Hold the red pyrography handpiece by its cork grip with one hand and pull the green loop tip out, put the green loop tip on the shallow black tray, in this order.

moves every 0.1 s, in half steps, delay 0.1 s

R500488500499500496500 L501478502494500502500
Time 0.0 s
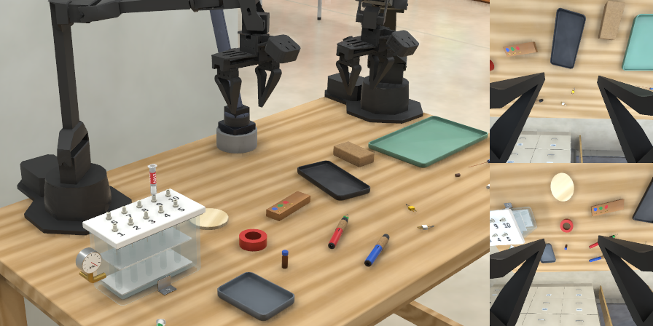C525 R503639605498600500577501564066 L565647652501600502578498563066

R506490498499504496500 L500480500493494506500
R512494499501510496500 L499484496494484510500
R527502499503516495500 L497488488494472516500
R541510497505522495500 L499490482491462521500
R553514496505526497500 L499498473492456523500
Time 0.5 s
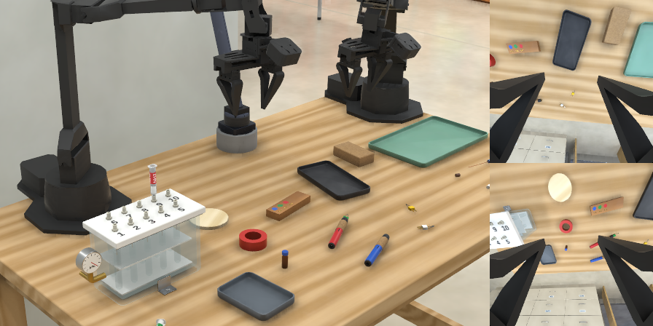C525 R505641606498600502580501560066 L563648651496600502572502570066

R561518494505528497500 L497502468492454525500
R565520495505528497500 L496500464491454527500
R567520494505528495500 L494504462493454527500
R567518494505528495500 L494510462493454527500
R565516495505528495500 L493510465495454526500
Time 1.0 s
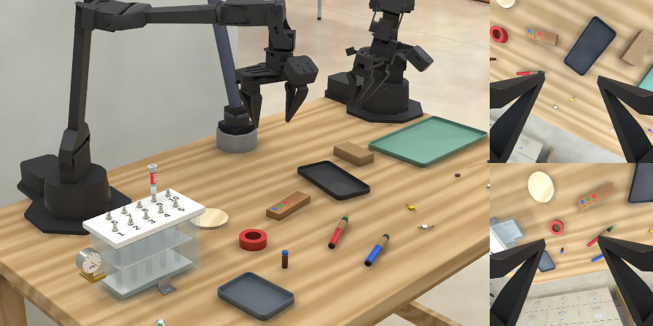C525 R515647606497600506589500546066 L562652645482598496548512587066

R564516493507528494500 L493512465495456526500
R564518491507530494500 L493508465492454525500
R563520489507530494500 L494508462492454525500
R563524489505530495500 L494504462490454525500
R562526492505528495500 L495500464491454527500
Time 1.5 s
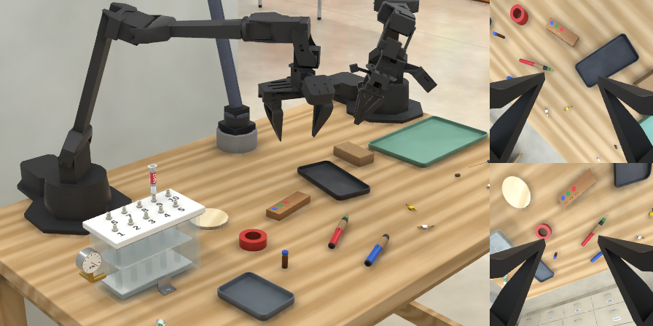C525 R528654605499599511597499526066 L560660637468594486512518598066

R562528494505528495494 L497498466491454527468
R560530492505528495500 L498492469488452526500
R558530493505528495500 L497490472488452526500
R554532492505528495500 L495488474486452526500
R552534492507528494500 L496490476486454526500
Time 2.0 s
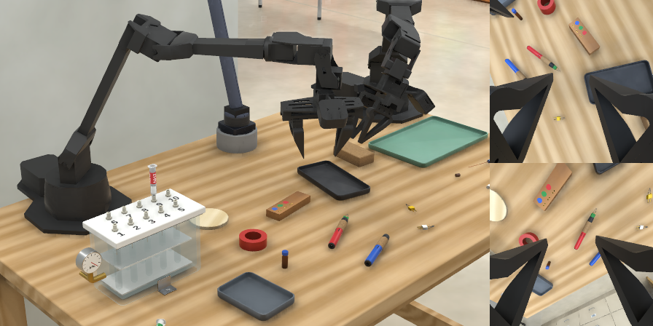C525 R538664605500599515600499507060 L559668631460588474477518596041

R547536491507528494500 L500490477486454526500
R544540492507530494500 L503492479488452526500
R538542494505530495500 L503494481488452526500
R534544495505530495500 L504496482488452526500
R528544495505528495500 L502496485488452526500
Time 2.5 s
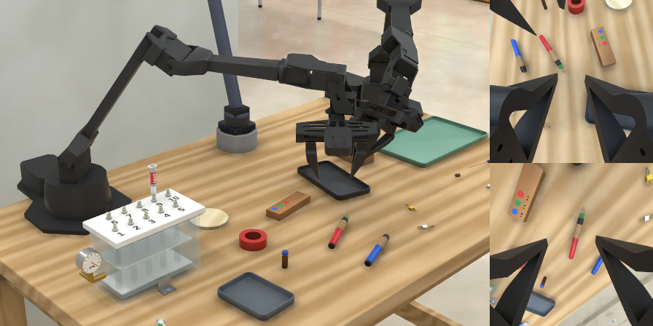C525 R546675605503598518599499487060 L559676628457580459445513583034

R519546495505528497500 L499494488488452526500
R512542493506528498500 L497488488488454524500
R509534494506528498500 L494482491488458524500
R506526492506524498500 L492474494487464520500
R505516495505518497500 L492468494488472518500
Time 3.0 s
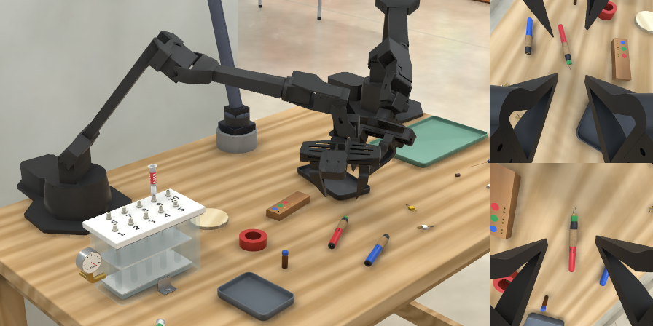C525 R549685605507598521595500470060 L560683626462573444421505561034

R503506495503512497500 L494464493489480513500
R502500493
hold
L495456495
hold
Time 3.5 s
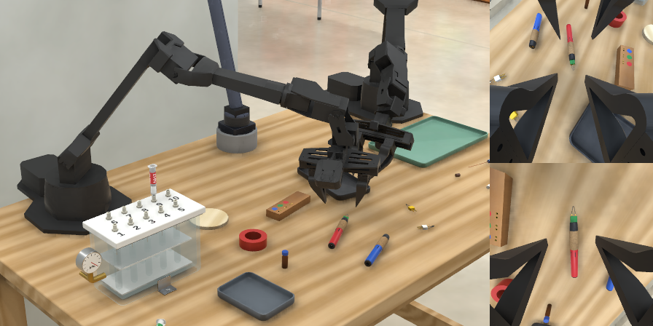C525 R549688605508597522593500464060 L559685626464571439414501552034

hold
R503500487501506496477
R503514481
R503530479503508495500
R503540481
R503540487503506495500
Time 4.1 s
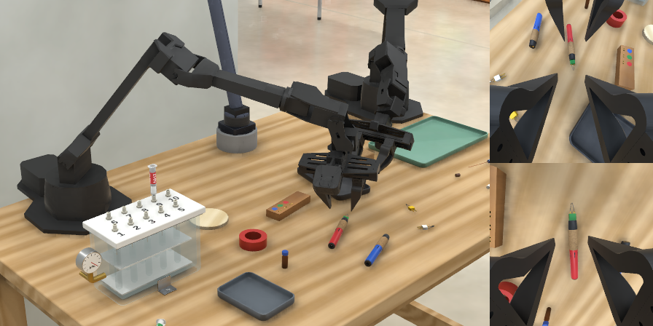C525 R549690604509597523593500463041 L560685626464571439414501552034

R504534491
R503520495
R503508495
R502500493499502498500
hold
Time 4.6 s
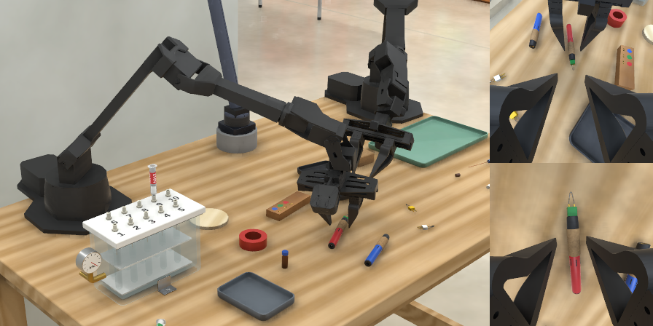C525 R549699602511597524592500460037 L560685626464571439414501552034

hold
R504488493499502496463
hold
hold
hold
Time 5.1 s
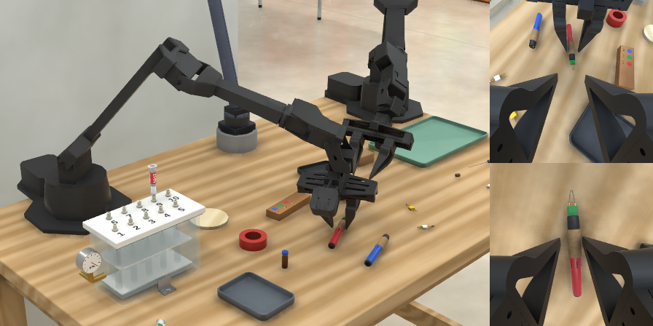C525 R549700602510597524592500460027 L560685626464571439414501552034

hold
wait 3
R508462498495504491500
R511438503494508485500 L492456494492500502500
R515416517489516476500 L489466490494502500500
R520398534486520471500 L482476486495504495500
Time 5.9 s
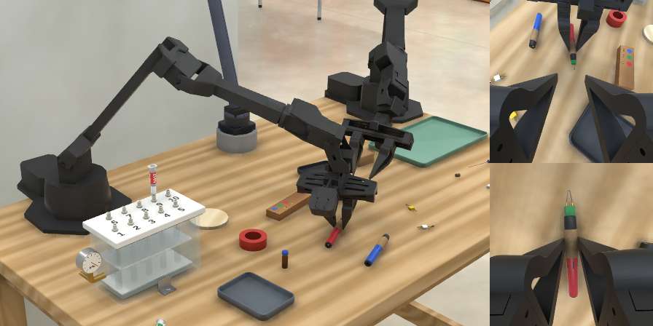C525 R549700602511597523591499458015 L559685626464571439414500551034

R522402552485522467500 L474484480496508493500
R522420560485520469500 L470498479499508490496
R518438553488516472500 L470506481501510487500
R514450538492510477500 L474504482499508488500
R512456520 L481500484497508490500
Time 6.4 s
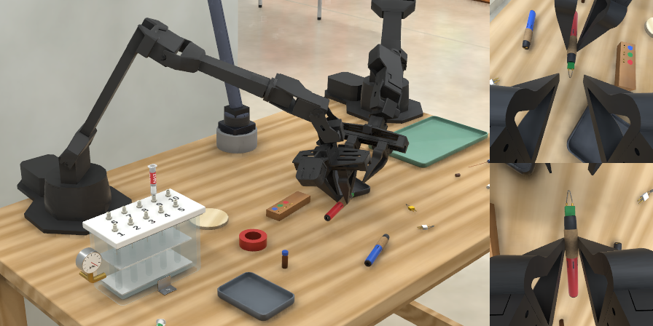C525 R551690610528595512582483446015 L556687625466574442416504554030

R508460508497504488500 L486494485496506493500
L491488488
L491482488496502499500
hold
hold
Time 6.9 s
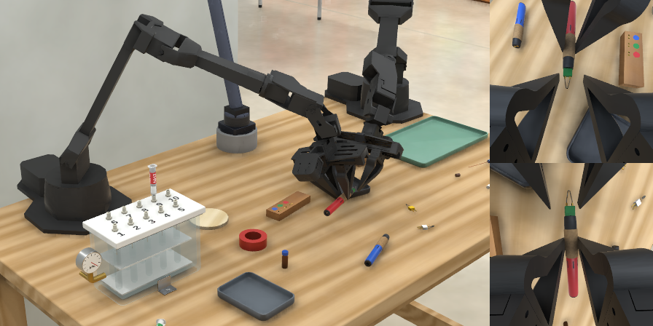C525 R552690612531595509580479444015 L555691624468577444419508558030

hold
L500478485496500501495
L505480480
L506480478
L508480477496500499475
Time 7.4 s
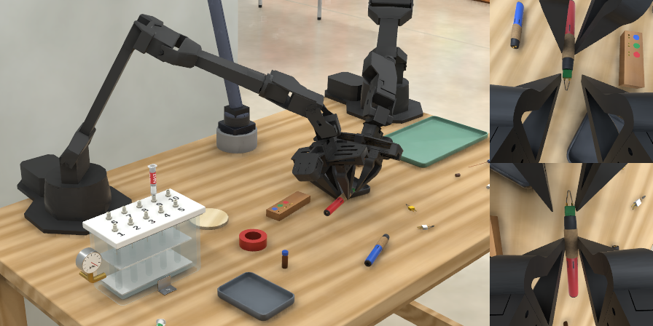C525 R552690612531595509580479444015 L554691623468577445419507558025

L509478481
hold
hold
L503476487494498502500
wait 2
R505460486498502492500 L509476487
R500460469498506494500 L515478486496496501500
R496460455497508495500 L521478486
R494462446497510495500 L525478487
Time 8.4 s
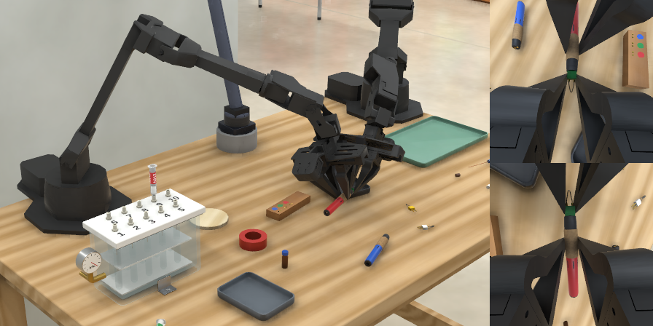C525 R551690612531595509580479444015 L555692622468578446419508559010

R493462436495512495500 L533478491498496499500
R491464430 L541478497
R490464424495514495500 L546472500498494499500
R489464422 L550464501496494499500
R493462429 L546460500
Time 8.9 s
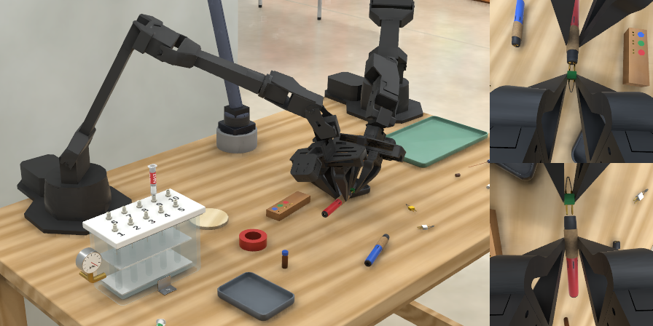C525 R550690608529595507579480442015 L557693623469579447419507558010

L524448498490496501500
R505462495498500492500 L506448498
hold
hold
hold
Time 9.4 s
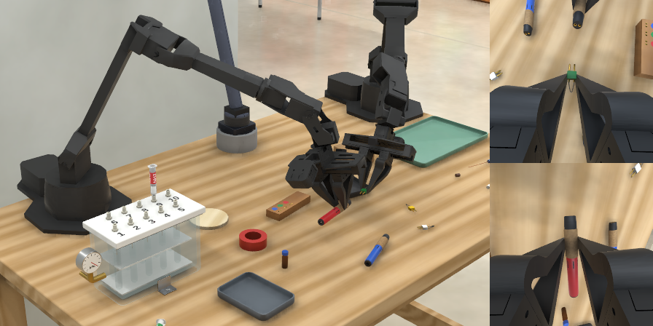C525 R549690601529595506577480439015 L562693625471579447418507556010

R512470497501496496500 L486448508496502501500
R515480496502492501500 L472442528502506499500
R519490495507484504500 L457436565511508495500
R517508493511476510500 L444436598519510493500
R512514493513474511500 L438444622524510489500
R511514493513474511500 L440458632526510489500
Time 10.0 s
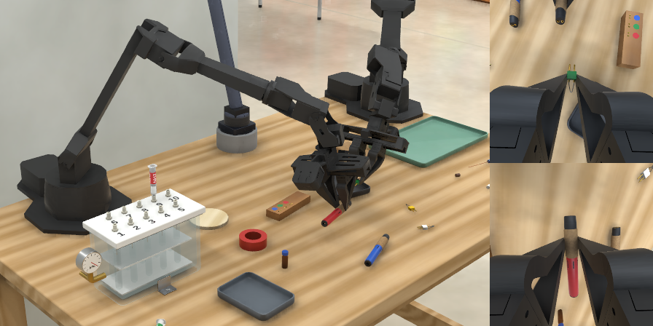C525 R550691602524597511582486445015 L558690633471584455419504559011

R511512495512478507500 L448480622524510489500
R512508497510482506500 L460502604520508490500
R512504497507488502500 L474528571514504492500
R511498495504492499500 L486542541509502494500
R512492493 L494536516503502497500
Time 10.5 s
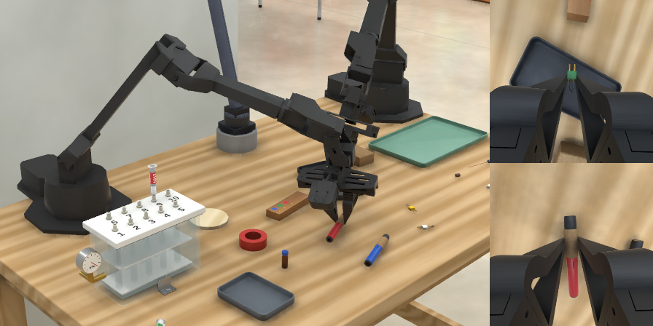C525 R550698602512597522591498458015 L549693657476594474423498563010

R514488490 L497534505
L498518501500500500500
hold
hold
hold
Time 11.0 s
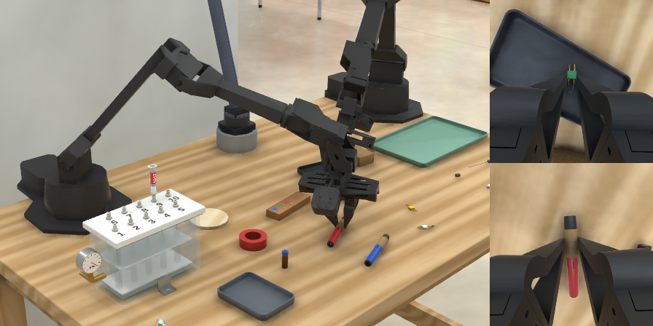C525 R550700602510597523591500460015 L549700659478595477423498564010

R512474491 L497498497
R512468491500500492512 L497504497498500501510
L497504497498500501506
hold
hold
R512468491498500492505 L495494497499500502505
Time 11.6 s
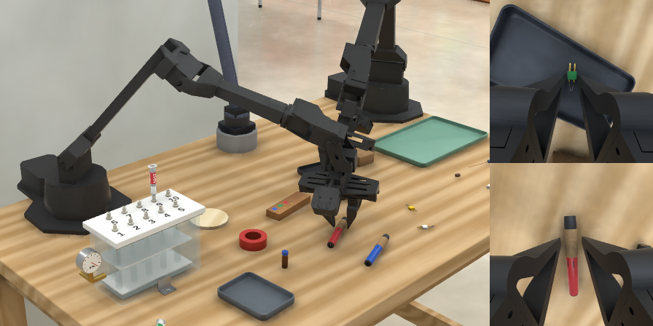C525 R550700602511597524592500460027 L549701659478595477423498563016

hold
R512466491 L497490495
R514450490497502490500 L495470489494500502500
R513428488495502489500 L493444483492500502500
R513400488 L493414483490500503500
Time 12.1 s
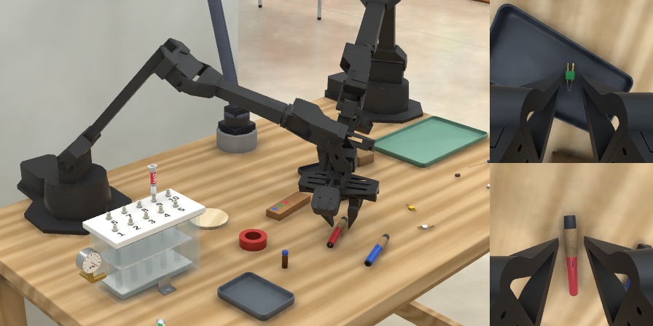C525 R550700602510597524592500460032 L549701659478595477423497563021

R513372488494502487512 L491386482489502505523
R514358490 L490366484
R510358491 L490366486
R509372494 L493380488
R507390494 L493400488
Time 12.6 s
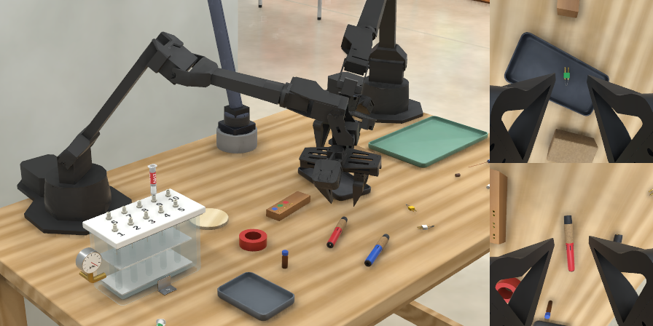C525 R550685602511597523592500460044 L548687659478595477423497564044

R507414494 L493424489
L493442489
hold
hold
L493456489491500505500
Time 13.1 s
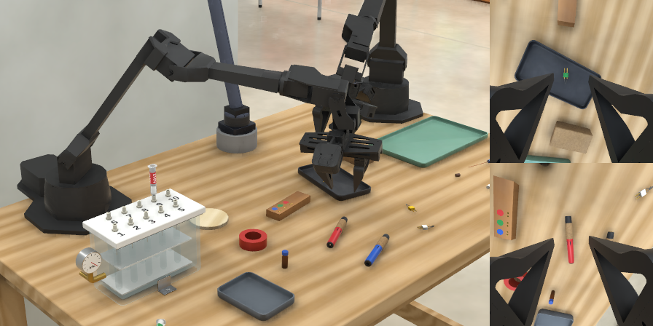C525 R549679602510597523592500460044 L548681658478595477423497564044

hold
hold
hold
hold
hold
hold
